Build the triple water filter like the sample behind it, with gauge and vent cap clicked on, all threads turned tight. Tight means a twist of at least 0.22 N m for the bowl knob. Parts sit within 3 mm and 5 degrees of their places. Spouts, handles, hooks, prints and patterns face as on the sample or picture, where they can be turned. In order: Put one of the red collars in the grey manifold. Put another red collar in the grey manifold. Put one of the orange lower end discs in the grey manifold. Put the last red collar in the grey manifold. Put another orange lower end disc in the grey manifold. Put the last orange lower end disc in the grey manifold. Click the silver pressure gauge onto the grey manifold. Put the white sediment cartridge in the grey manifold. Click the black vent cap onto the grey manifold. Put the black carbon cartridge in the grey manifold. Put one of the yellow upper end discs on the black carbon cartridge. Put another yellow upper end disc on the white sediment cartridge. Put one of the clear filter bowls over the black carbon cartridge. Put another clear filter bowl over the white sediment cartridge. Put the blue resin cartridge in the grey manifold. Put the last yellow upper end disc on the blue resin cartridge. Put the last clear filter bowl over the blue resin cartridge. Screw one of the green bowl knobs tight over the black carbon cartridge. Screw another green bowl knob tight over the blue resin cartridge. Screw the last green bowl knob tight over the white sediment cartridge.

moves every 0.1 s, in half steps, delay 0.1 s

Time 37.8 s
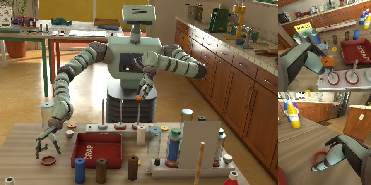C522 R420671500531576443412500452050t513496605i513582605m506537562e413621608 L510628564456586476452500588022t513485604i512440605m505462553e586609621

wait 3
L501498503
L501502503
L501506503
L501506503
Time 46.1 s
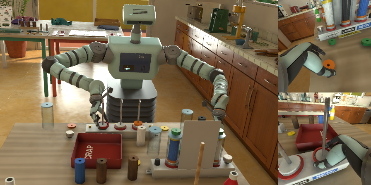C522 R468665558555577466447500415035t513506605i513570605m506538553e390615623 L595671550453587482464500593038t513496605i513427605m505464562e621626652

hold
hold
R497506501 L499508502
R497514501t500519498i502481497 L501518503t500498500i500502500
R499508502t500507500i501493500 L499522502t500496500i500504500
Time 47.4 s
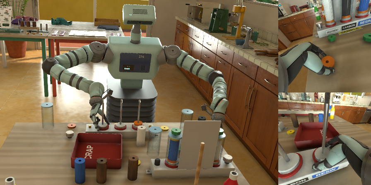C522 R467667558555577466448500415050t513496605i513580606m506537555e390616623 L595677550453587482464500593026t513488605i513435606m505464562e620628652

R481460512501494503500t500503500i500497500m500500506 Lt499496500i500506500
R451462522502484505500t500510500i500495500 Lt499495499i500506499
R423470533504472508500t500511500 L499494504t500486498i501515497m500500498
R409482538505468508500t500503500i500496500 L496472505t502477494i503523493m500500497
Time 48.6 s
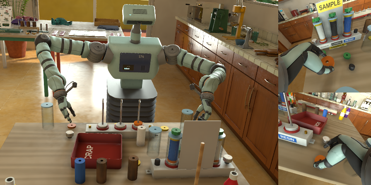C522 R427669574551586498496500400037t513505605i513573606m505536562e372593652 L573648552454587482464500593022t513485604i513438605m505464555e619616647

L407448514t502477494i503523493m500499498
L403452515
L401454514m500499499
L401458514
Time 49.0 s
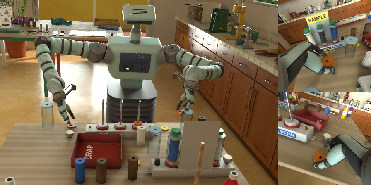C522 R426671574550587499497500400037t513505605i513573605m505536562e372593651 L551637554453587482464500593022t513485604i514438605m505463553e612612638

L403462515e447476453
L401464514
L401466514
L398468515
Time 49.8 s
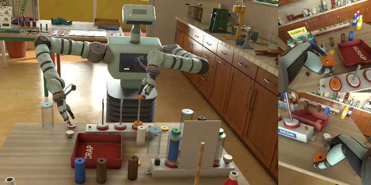C522 R426671574550587499497500400037t513505605i513573605m505536562e372593651 L505624559454587482464500593022t513484604i514438605m505462553e581602619

L412500514
L443514511
L476524506t503477494
L496516505t503481496i500519495
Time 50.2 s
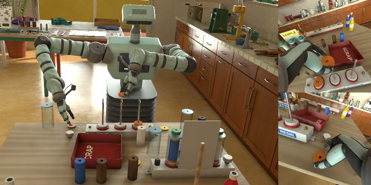C522 R426671574550587499498500400037t513505605i513573605m505536562e372593651 L489626561454587482464500593022t513484604i514438605m505462553e570602617

L503504503t503488498i500512497
Lt502491499i499509499
L501496503
Li501509498
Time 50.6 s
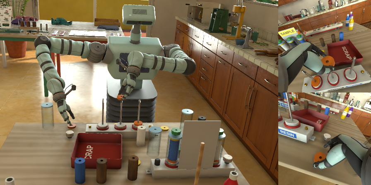C522 R426671574550587499498500400037t513505605i513573605m505536562e372593651 L489628561453587482464500593023t515485604i512438605m505462553e570603617

Lt500490498
R505498504
L506496502
hold
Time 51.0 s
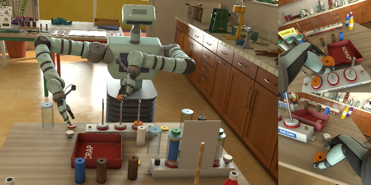C522 R427671574550587499498500400037t513505605i513573605m505536562e372593651 L489628561453587482464500593023t515485604i512438605m505462553e570603617

L503498503
Lt499491499
hold
hold
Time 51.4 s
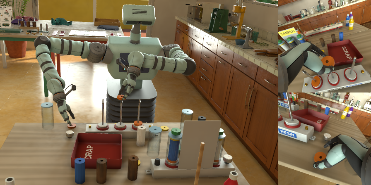C522 R427671575550587499498500400037t513505605i513573605m505536562e372593651 L489628561453587482464500593023t514485604i512438605m505462553e570603617

L502498505
L502502505
L503504503
L501504503
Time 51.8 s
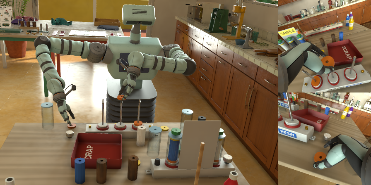C522 R427671575550587499498500400037t513505605i513573605m505536562e372593651 L489629561453587482464500593023t514486604i512438605m505462553e571604617

L501504503
L503504503
L503504503
L501502503
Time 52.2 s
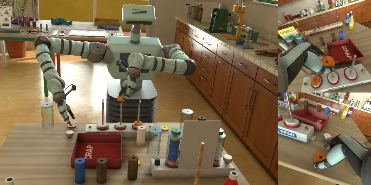C522 R427671574550587499498500400037t513505605i513573605m505536562e372593651 L489631561453587482464500593023t514486604i512438605m505462553e571605617

L501500503
hold
hold
hold
R506510502 L501518503
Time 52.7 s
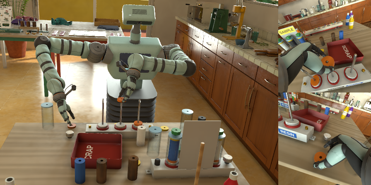C522 R427671575550587499498500400037t513505605i513573605m505536562e372593651 L489631561453587482464500593023t514486604i512438605m505462553e571605617

R506522500t500501500i500498500 L501540503
R504524500t500503500i500496500 L501558503
R504520501i500496500 L503572503t499489498i502511498
R501510503t500503500i500496500 L503572503t499490498i502509499
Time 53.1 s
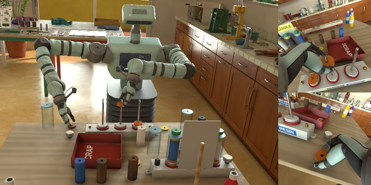C522 R427676574550587499498500400035t513506605i513571605m505536562e372597649 L489642561453587482464500593023t514485604i512438605m505462553e571613617

Rt500503500i500495500 L503570503i501509499e499538504
L503562503
Rt499503500i500495500 L501554503t500490498i501512498
Rt499503500i500495500 L501540503t500488498i501514497
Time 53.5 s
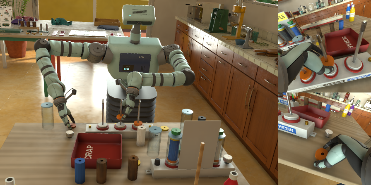C522 R427677574550587499497500400031t514508605i513567606m505536562e372598649 L489657561453587482464500593022t513485604i513437605m505462553e571621618

Rt499504500i500495500 L503522503t500490499i501512498
Ri500495500 L503508503t500496500i500504500
Rt499504500i500494500 Lt500501500i500499500
Rt499504500i500494500 Lt500501500i500498500
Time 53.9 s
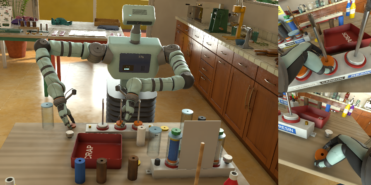C522 R427677574550587499497500400027t514510605i513564606m505536562e372598649 L489663561453587482464500593023t513485604i513437606m505462553e571623619

Rt499504500i499494500 L502496501t500502500i500498500
Rt499500500 Lt500503500i500498500
Rt500508499i501489498m501500499 Lt500506500i500495500m500500501
Rt501518496i502481494m501500497 Lt500508500i500492500m500501505
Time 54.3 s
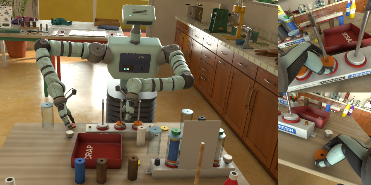C522 R427677574550587499497500400025t513511605i513562606m505536562e372598649 L489663561453587482464500593027t513488604i513434606m505462553e571623619

Rt501526494i503475491 Lm500502506
Ri503477492m500500497 Lm500501506
Rt501526493i504478492m500500497 Lm500500505
hold
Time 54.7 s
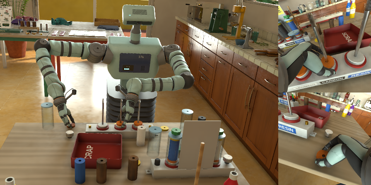C522 R427677574550587499497500400020t514514604i513557605m506536559e372598649 L489663561453587482464500593037t513494604i513427606m505464559e571623619

Ri502478492m500500497
Rt501524494 Lm500500501
R504494501
R504476500m500500498
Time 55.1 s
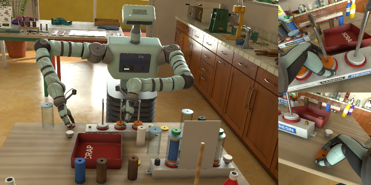C522 R427677574550587499497500400019t514515604i513557605m506537556e372598649 L489663561453587482464500593037t513495604i513427606m505464562e571623619

R510452497e503472503
R526430495t501521495i503480494m500500498e506468500
R543418488t500514498i502487497m500501498 L502492505
R551416483t500512498i502489497 L503474503501504498500
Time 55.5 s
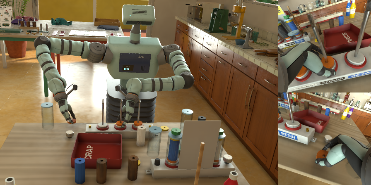C522 R431666573550587499497500400019t514515604i512557605m506537554e373591650 L489663561453587482464500593037t513495604i513427606m505464562e571623619

R555418480t500515497i502486496 L502452501501508496500t500498500i500501500
R556420481t501518496i503483495 L504434500501518492500t500494500i500505500
R556420481t501520495i503481494 L509424499502528488500t500498500i500501500e513444494
R562422478t502522495i504479493 L518422498502530488500t500493500i500506500e518442498
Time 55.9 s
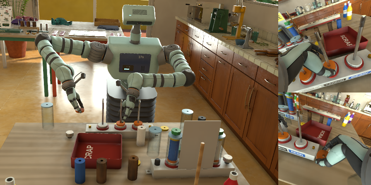C522 R443648568550587499497500400020t513515604i513557605m506538553e376589646 L490652561456589488474500597033t513492604i513429606m505464562e573614617

R562424476t502525493i504477491 L527422497502532488500t500501500i500499500
R562426476t501521495i502479493 L536428496501532485500t500502500
R564430477t502523494i500478492 L544434495501532485500
R567440476t504524494i499477491 L553440494500532487500
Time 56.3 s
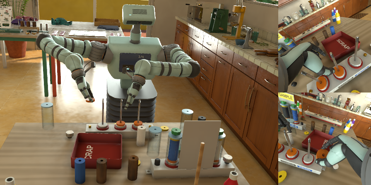C522 R456632562550587499497500400019t512515604i515557605m506538553e381587636 L496636560464593499498500600033t513492604i513430606m505464562e579604619

R564456477 L562450495499532487500
R541488488t503521495i504480494 L569462494497532486500
R517514496t501519496i503483495 L571470492497532486500
R504514501t500516497i502485496 L573478493497532486500
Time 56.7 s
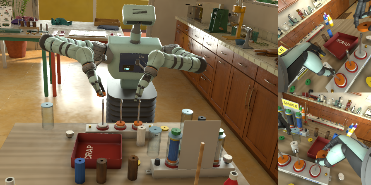C522 R467626558550587499497500400019t514515604i513557605m506538553e387587629 L511626559475597506523500597034t513493604i513429606m505464562e588600622

R501504503t500511498i501490497 L575488494495532485500
L577496495495532485500
L577502495494532487500
Rt500511498 L575510494492532488500
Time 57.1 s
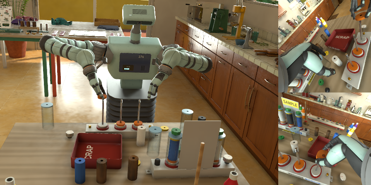C522 R467628558550587499497500400020t514515604i513558605m506538553e387587628 L527625557487599507546500589034t513493604i513429606m505464562e596602626

L573518493492532488500
L566526495492530488500
L556530498493528489500
L539528500495520492500
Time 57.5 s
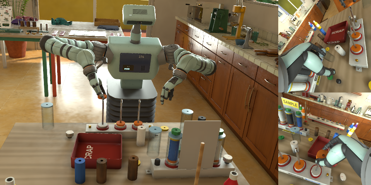C522 R468628558550587499497500400020t514515604i513558605m506538553e387587628 L543630555496600503566500575034t513493604i513429606m505464562e601608629

L517524500496514494500
L506514502497508497500
hold
hold
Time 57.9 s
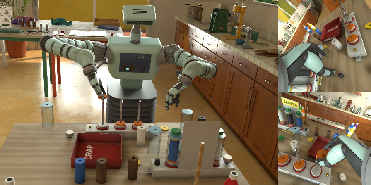C522 R468628558550587499497500400020t514515604i513558605m506538553e387587628 L547635555500600500573500569034t513493604i513429606m505464562e602610630

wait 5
R501498503
R506498500
R509500499
R504504500 L499498502
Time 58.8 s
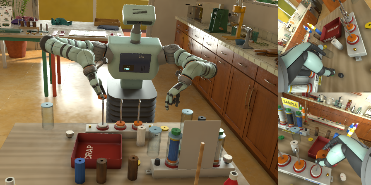C522 R468628558550587499497500400020t514515604i513558605m506538553e388588628 L547635555500600500573500569034t513493604i513429606m505464562e602610630

R502506501
R501504503
R500504504
R500506504
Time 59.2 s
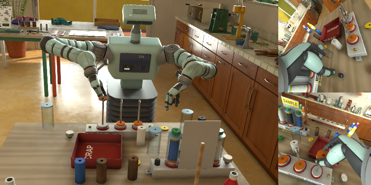C522 R469630558550587499497500400020t514515604i513558605m506538553e388588627 L547635555500600500573500569034t513493604i513429606m505464562e602610629

R501504503
hold
hold
hold
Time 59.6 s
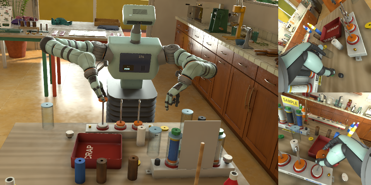C522 R469631558550587499497500400020t514515604i513558605m506538553e388589627 L547635555500600500573500569034t513493604i513429606m505464562e602610630

hold
R499496502
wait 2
R499518504
R499542504
R501558503e504520489
R499572502t498513498i501486497
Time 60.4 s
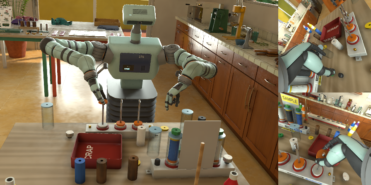C522 R469637558550586499497500400018t515516604i514557605m506538553e388591626 L547635555500600500573500569034t513493604i513429606m505464562e602610630

R497576501t498514497i501487497 L499496502
R497572503t499516496i502486496
R497566503t499519495i502484494
R497556503t499521494i502482493
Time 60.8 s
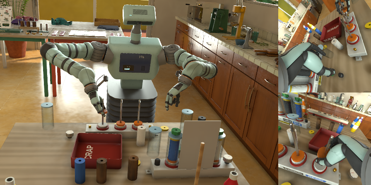C522 R469654558550587499498500400015t515517604i514554605m506538553e388599624 L547635555500600500573500569034t513493604i513429606m505464562e602610630

R497540503t499522494i502482493
R497526503t499517496i502487496
R495512502t499506499i501496499
Rt500499500i501501500
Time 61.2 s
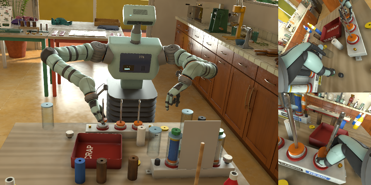C522 R469662558550587499498500400015t515518604i513553604m506538552e389603623 L547635555500600500573500569034t513493604i513429606m505464562e602610630

Rt500499500i501501500
Rt499498500i500501500
Rt499498500i500501500
Rt498495500i499507500m500500502
